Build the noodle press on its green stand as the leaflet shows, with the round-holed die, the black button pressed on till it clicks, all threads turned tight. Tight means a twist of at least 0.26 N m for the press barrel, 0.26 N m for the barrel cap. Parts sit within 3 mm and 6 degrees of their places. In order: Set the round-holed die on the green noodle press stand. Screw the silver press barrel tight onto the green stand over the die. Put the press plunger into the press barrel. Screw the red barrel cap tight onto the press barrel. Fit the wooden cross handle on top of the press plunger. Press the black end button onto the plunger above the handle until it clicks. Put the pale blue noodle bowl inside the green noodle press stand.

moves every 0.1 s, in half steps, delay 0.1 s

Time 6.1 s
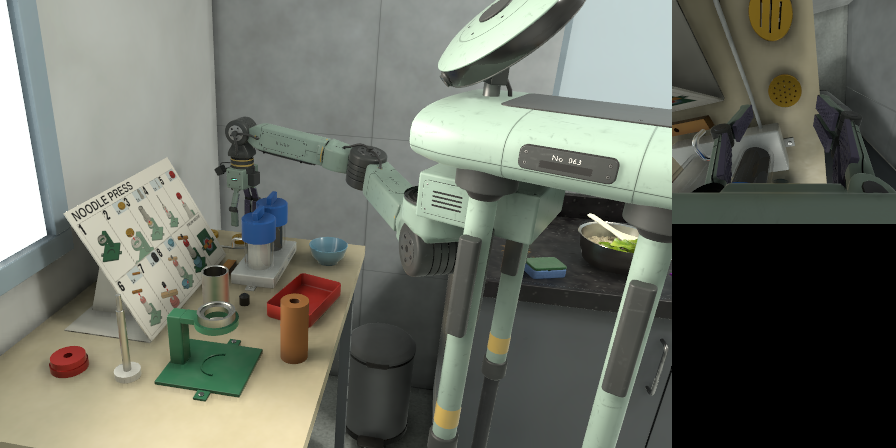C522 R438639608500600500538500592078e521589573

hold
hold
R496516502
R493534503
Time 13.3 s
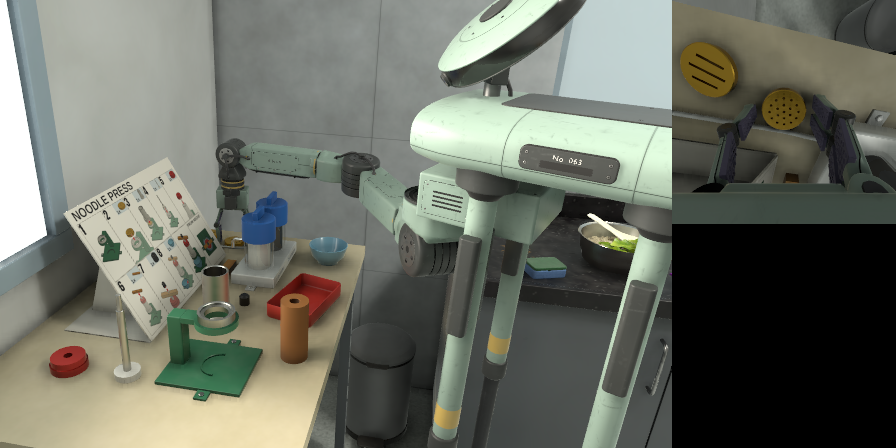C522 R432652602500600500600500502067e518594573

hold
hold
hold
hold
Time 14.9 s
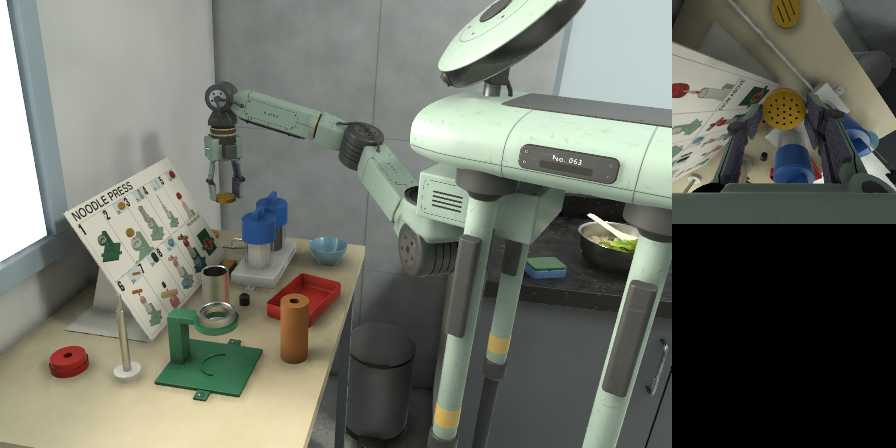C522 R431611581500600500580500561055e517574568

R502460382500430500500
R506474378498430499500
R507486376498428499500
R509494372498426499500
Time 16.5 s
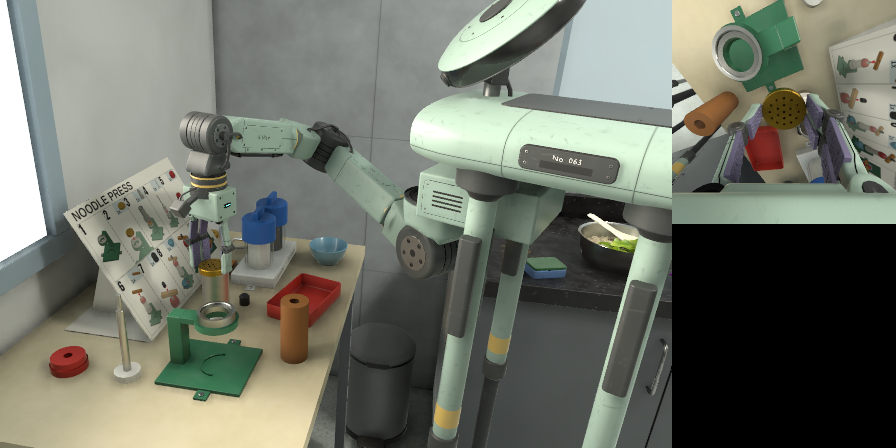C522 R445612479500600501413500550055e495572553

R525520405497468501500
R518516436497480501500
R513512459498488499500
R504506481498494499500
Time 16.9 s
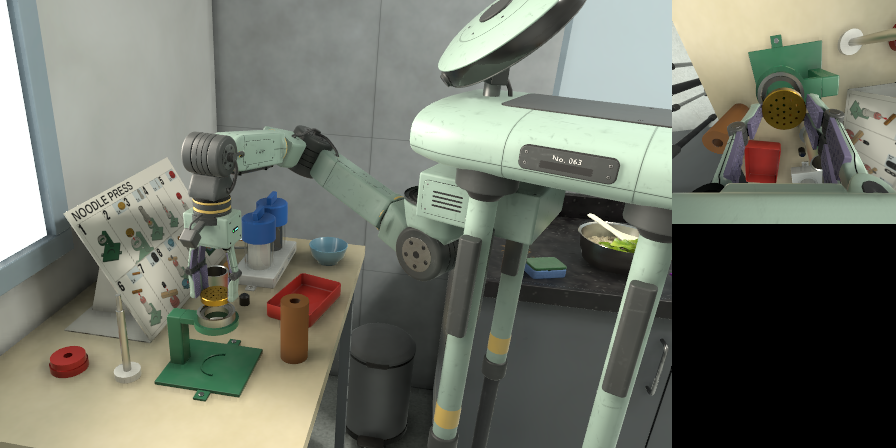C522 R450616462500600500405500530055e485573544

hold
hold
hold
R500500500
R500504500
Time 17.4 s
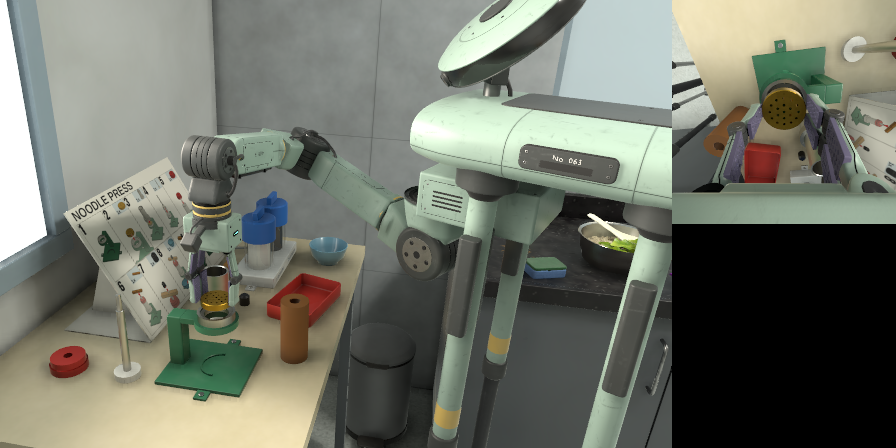C522 R450617460500600500404500528055e484573542

R500508500
R500510500
R500510500
R500510500
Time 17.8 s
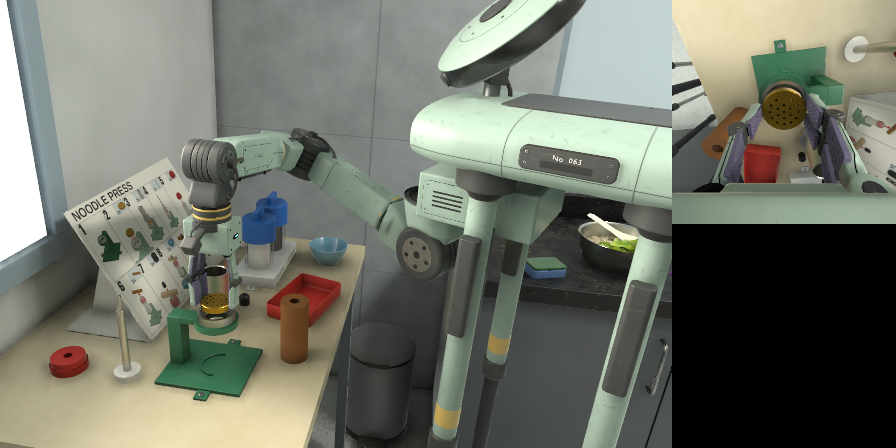C522 R450618460500600500404500529055e484574542

R499510502
R499508502
R500508500
R501508498
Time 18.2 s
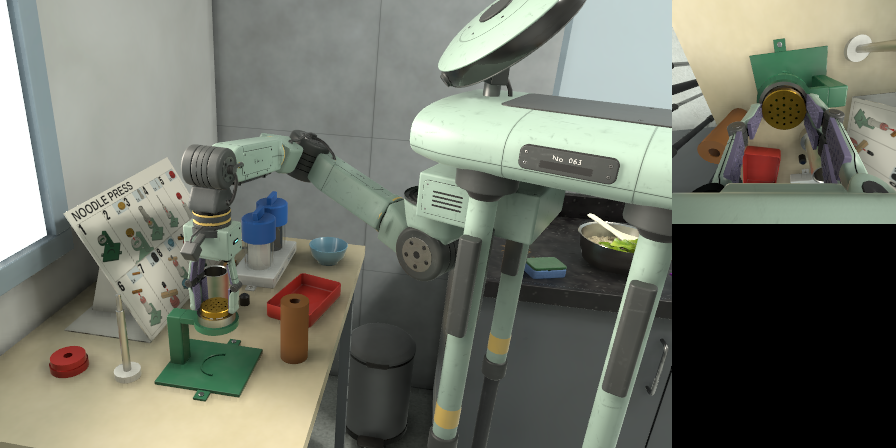C522 R450621460500600500404500529055e484575543

hold
R500502500
hold
hold
R500498500
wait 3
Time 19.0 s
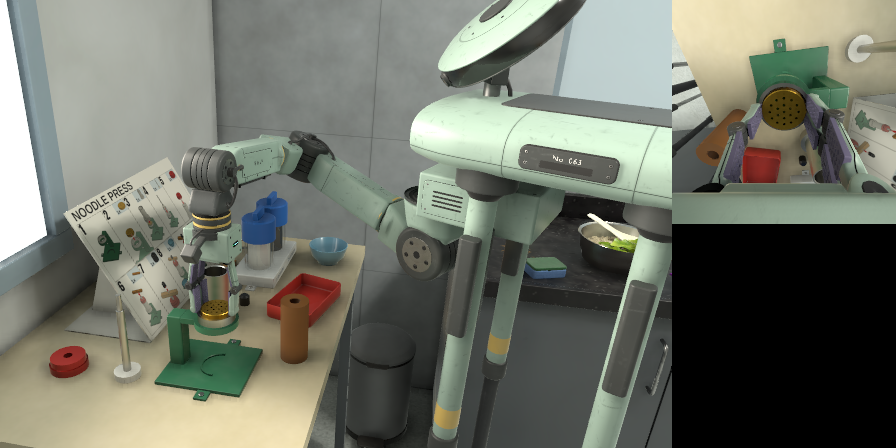C522 R450622460500600500404500529055e484575543

R500500500500500500513
hold
hold
hold
hold
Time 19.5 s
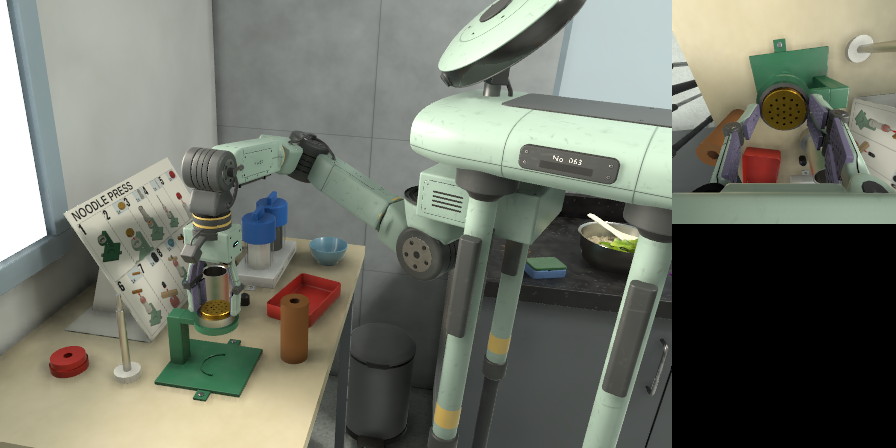C522 R450622460500600500404500529066e484575543

hold
R500494500500500500512
R500478500
R497464510500494504500
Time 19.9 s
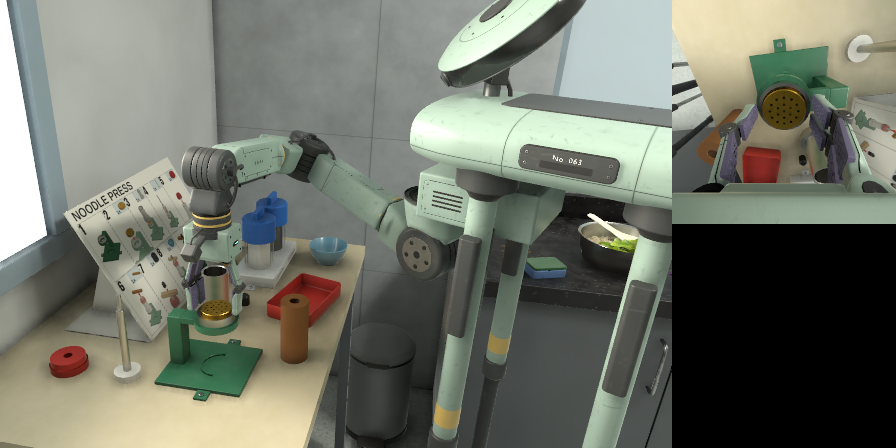C522 R450621460500600500404500529069e484575543

R489456533499482513500
R483458560500466523500
R479468574503452534500
R478486578506442536500
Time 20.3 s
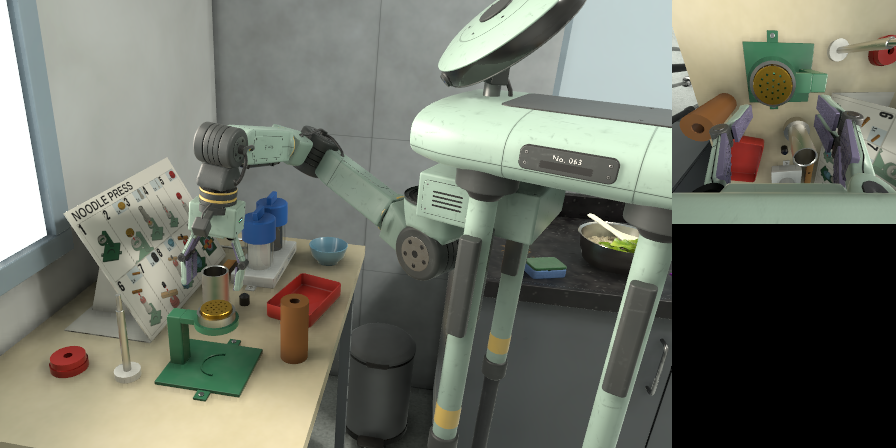C522 R448612469488599498401488511080e489574548

R479506581515436525500
R481520582520432510500e554518547
R485528580520434486500e537504527
R487528576516440470500e522490511
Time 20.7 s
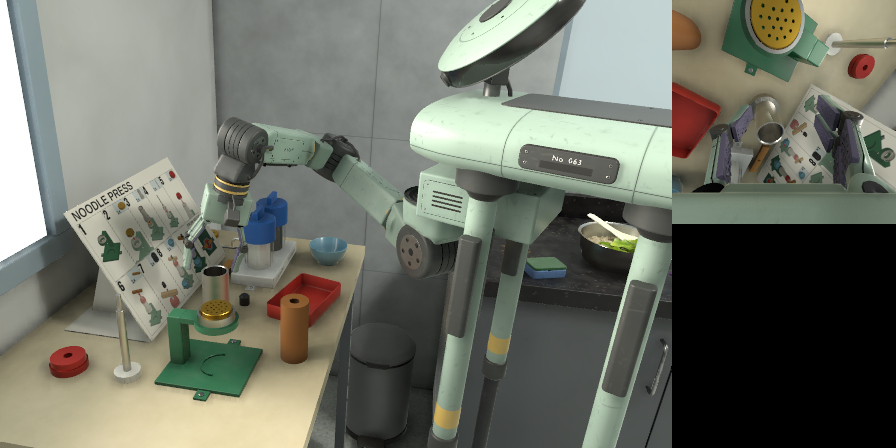C522 R443614485475597498410476465080e500580561

R488528570510448464500e508490502
R489526564504458470500e511484502
R494520545501474482500e512480500
R494514529502486492500
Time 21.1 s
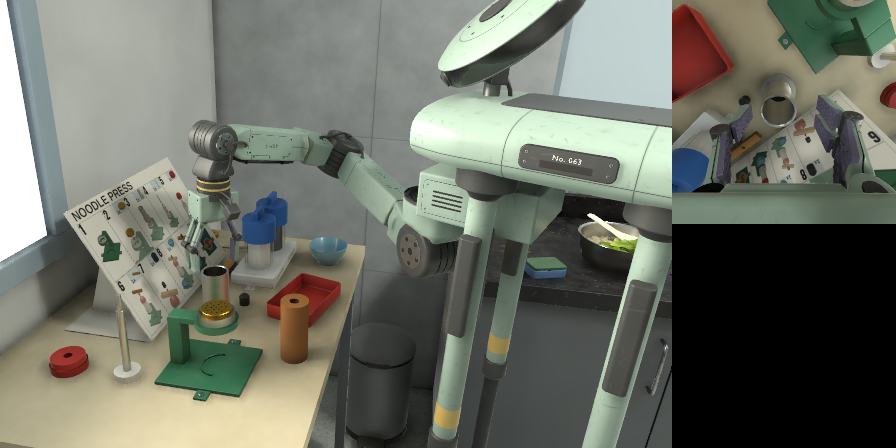C522 R441619499498600499424498435080e504578562

hold
hold
hold
R503516499
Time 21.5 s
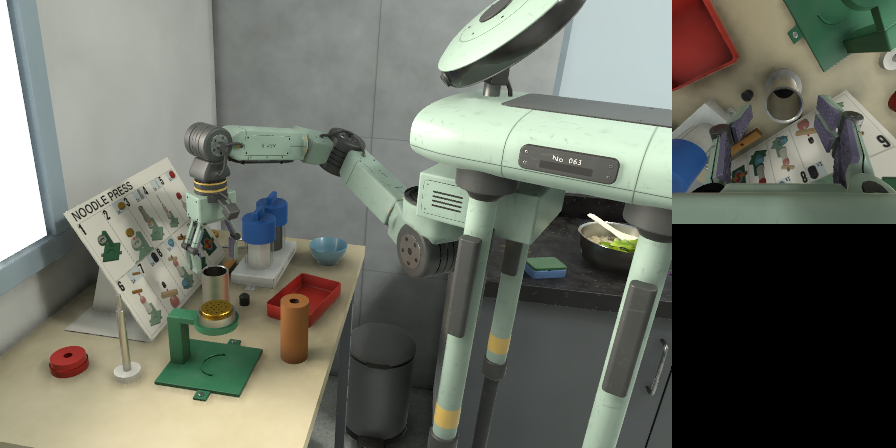C522 R440621502500600500427500432080e505577563

R502534501
R502548501
R500550500
R501542498
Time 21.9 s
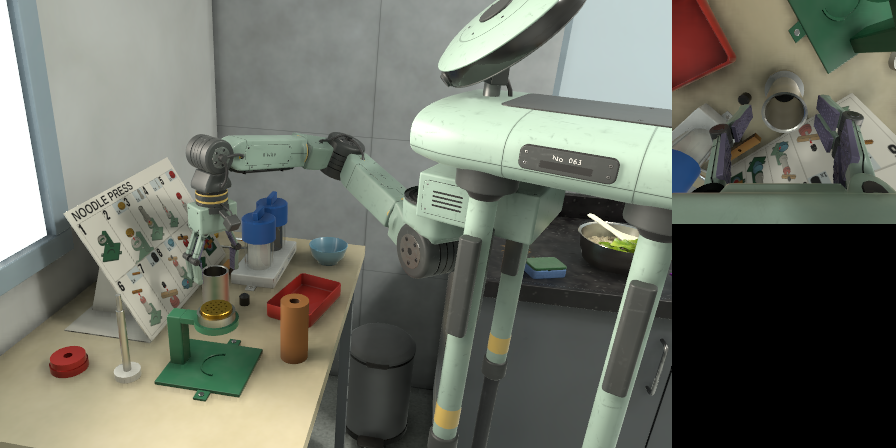C522 R441628502500600500427500432080e505580564

R500528500
R500512500
R500504500
hold
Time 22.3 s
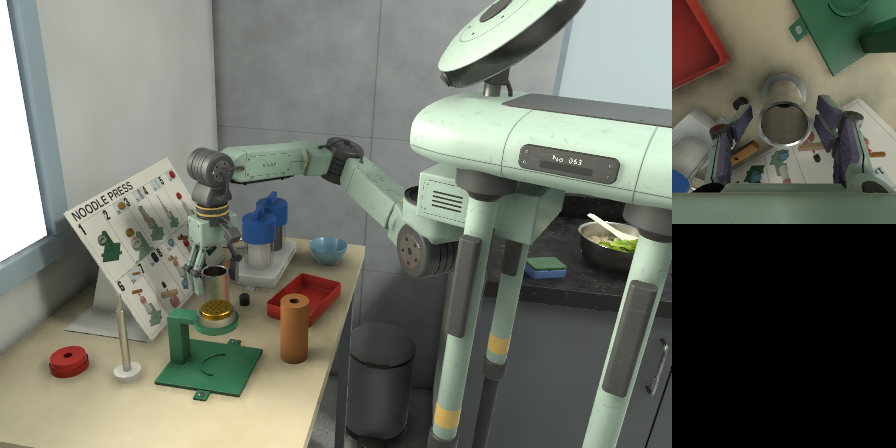C522 R441633502500600500427500432080e505583564

hold
R500500500500500500465
hold
hold
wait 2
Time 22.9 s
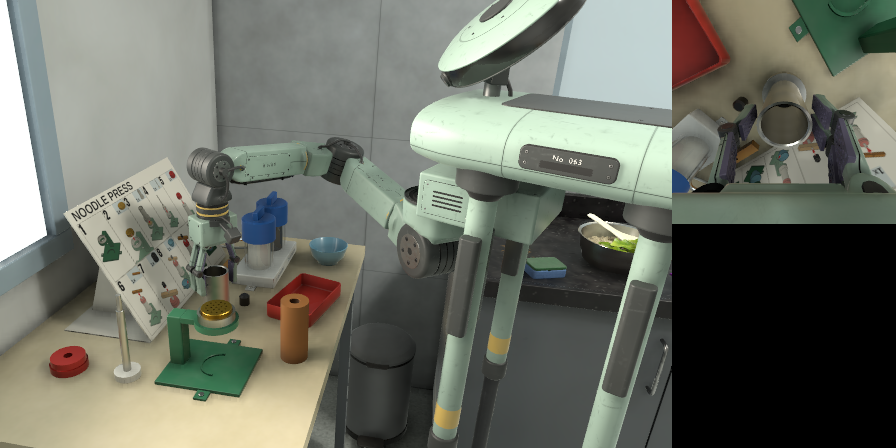C522 R441633502500600500427500432065e505583564

hold
hold
hold
hold
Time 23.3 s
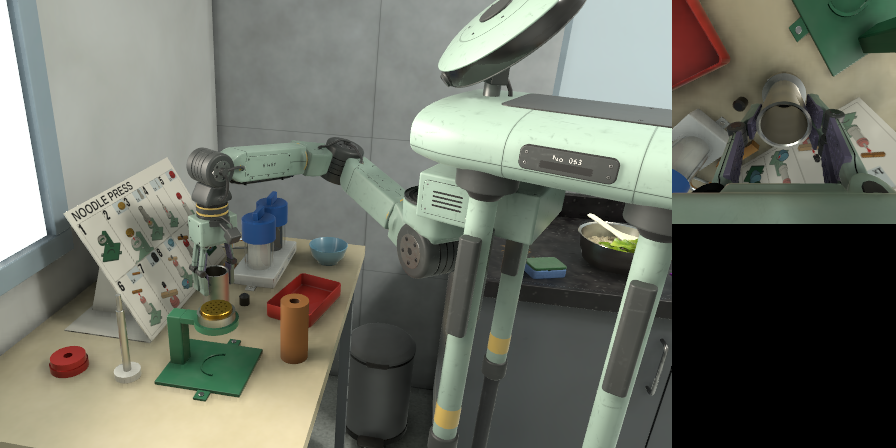C522 R441633502500600500427500432055e505583564

hold
R500488500500498500500
R500470500500496500500
R502444492500484500500
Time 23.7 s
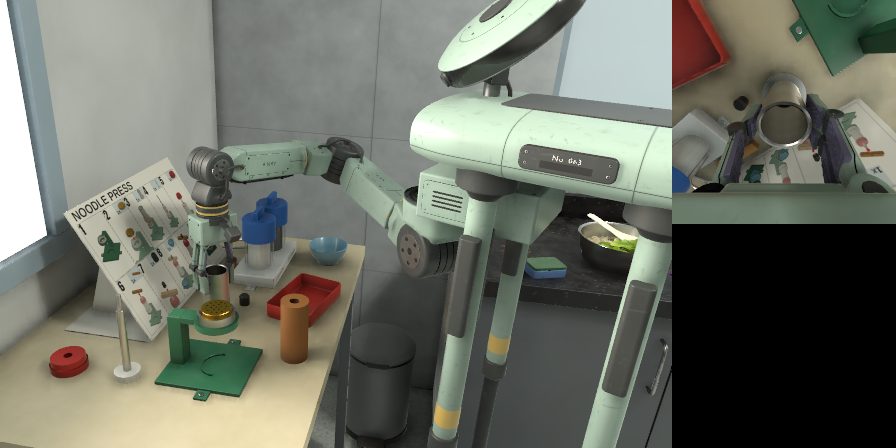C522 R441632502500600500428500431055e505583564

R506418478500460500500
R509406466500440500500
R512406461500428500500
R513414459500422500500e487452471
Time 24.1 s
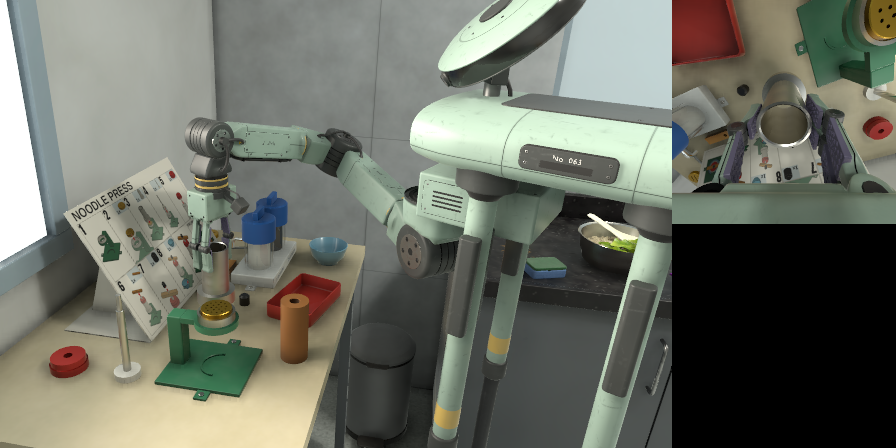C522 R442615497500600500453500412055e503577561

R514422457500420500500e486452468
R514430450500422500500e474470466
R515440441500420500500e462488463
R516454430500420500500e453494458
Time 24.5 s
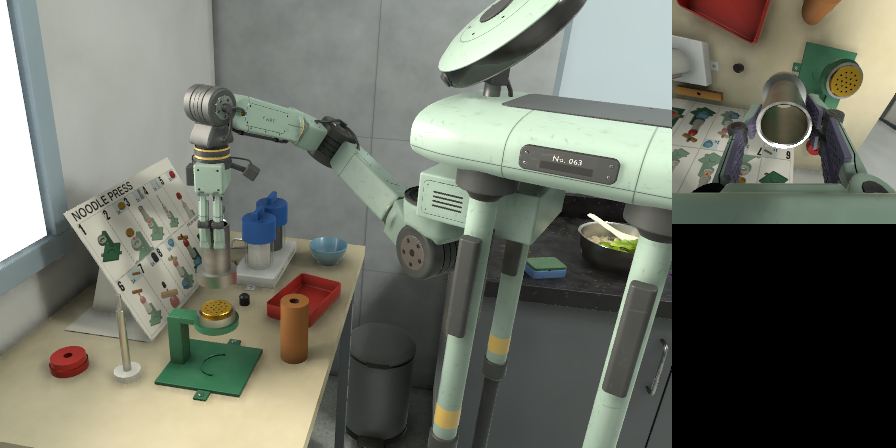C522 R445599487500600500508500400055e499570555

R516466419500420500500e448498450
R516484412500424500500e445500444
R515502409500432500500
R512512423500450500500
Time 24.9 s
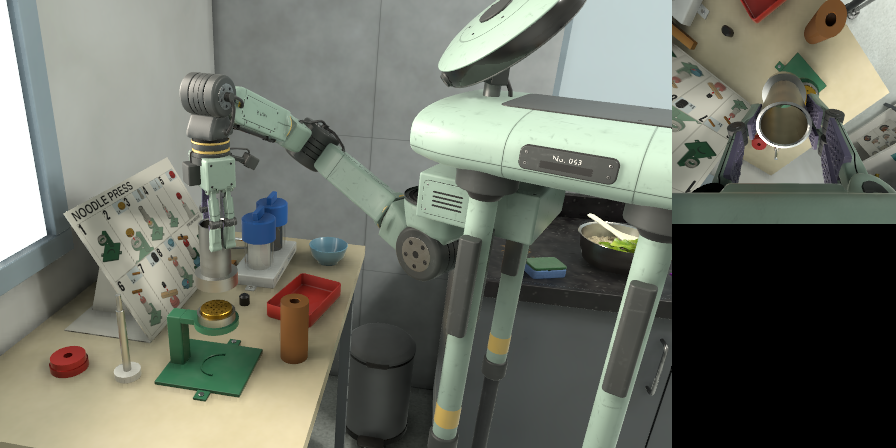C522 R449594470500600500560500420055e488569544

R508516444500468500500
R505510473498486499500
R502504489498494499500
hold
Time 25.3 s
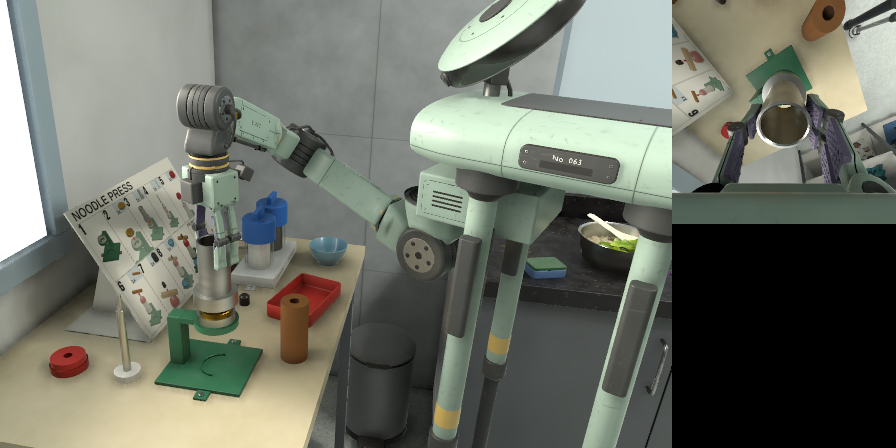C522 R450596460501600500576500435055e481571537

hold
hold
R501502503
R501506503
R499508502
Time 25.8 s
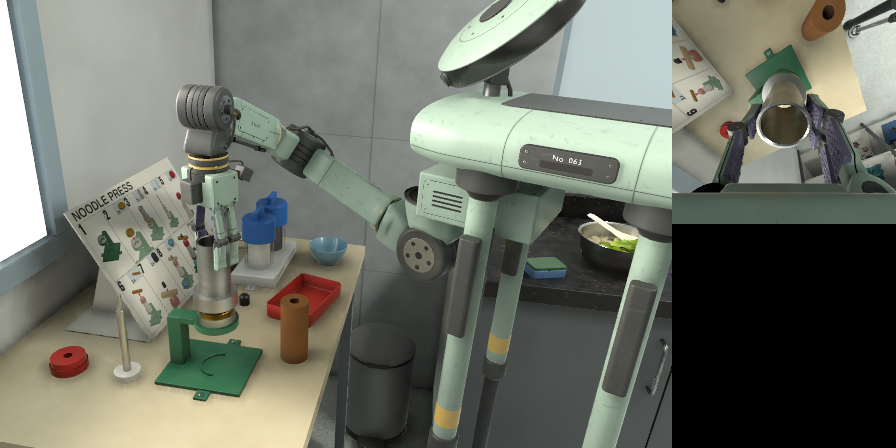C522 R450597460501600500576500435055e481571537

R499508502
R499510502
R500510500
R500510500
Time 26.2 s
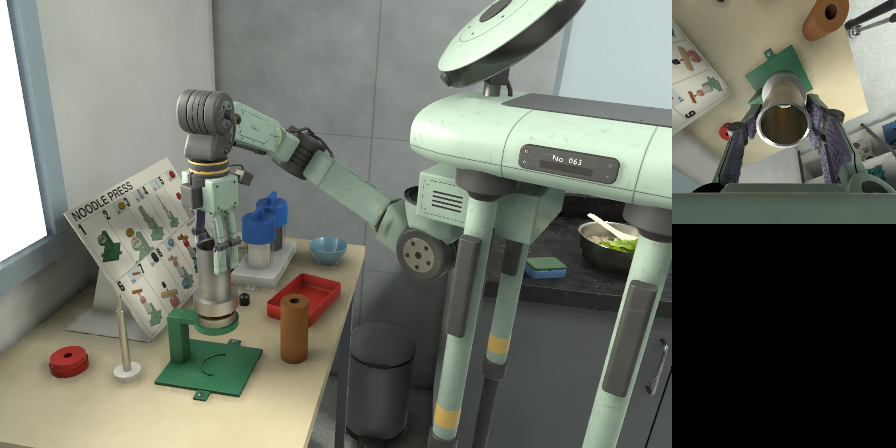C522 R450599460501600500576500435055e481572538

R500510500
R500510500
R500510500
R500510500
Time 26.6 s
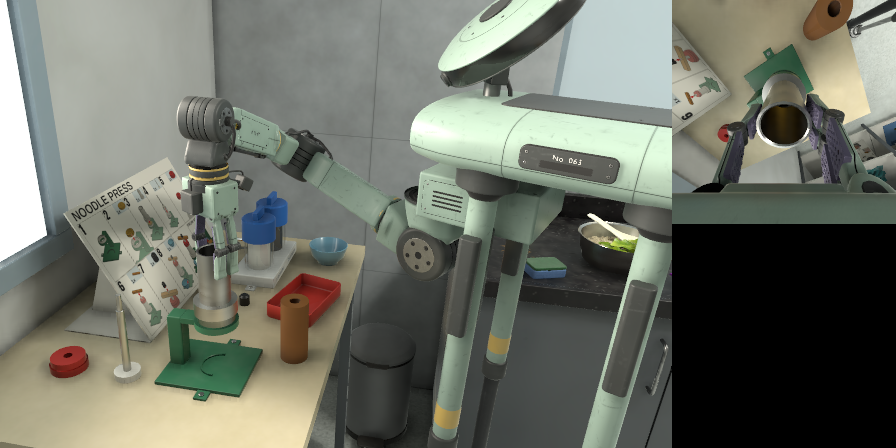C522 R450601460501600500576500435055e481574538

R500508500
R500504500
R499504502
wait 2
R499504502500550500500
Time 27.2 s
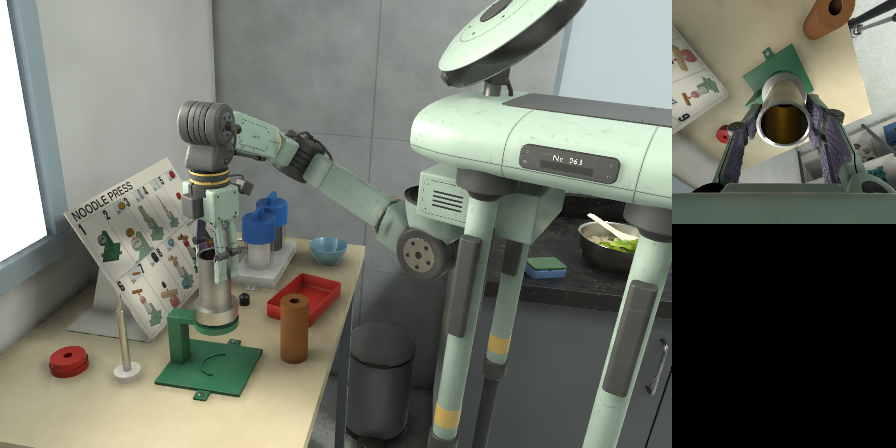C522 R450603460501600500576500435055e481574539

R499504502500600500500
R499504502500622500500
R499504502500624500500
R499504502500624500500
